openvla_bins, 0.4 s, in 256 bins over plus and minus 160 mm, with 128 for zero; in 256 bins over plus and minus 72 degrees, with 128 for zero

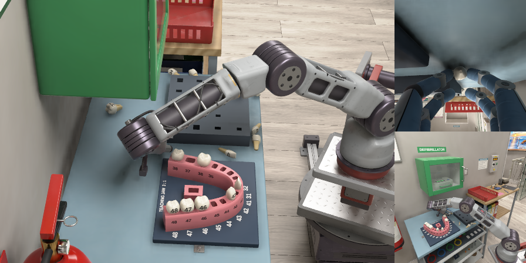R -114 23 1744, 7 2 100, -99 -10 8, 19, tips 18 -17 147, 18 18 147, -18 15 146, -18 -17 146. Base. Camera 1100, 3 -80 -60

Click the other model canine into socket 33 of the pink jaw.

127 125 125 129 127 128 6 128 130 128 128 126 128 128 126 128 128 131 128 128 128 128
